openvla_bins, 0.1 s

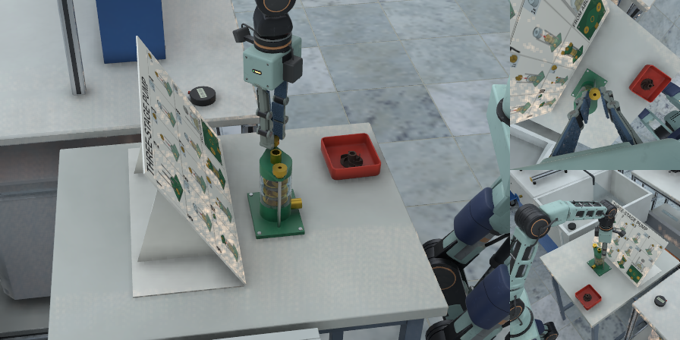R 32 -68 1532, 1 79 62, 56 -52 65, 24. Base. Camera 1059, 0 -78 -62

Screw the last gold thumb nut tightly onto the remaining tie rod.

128 128 128 129 161 155 27 128 128 128
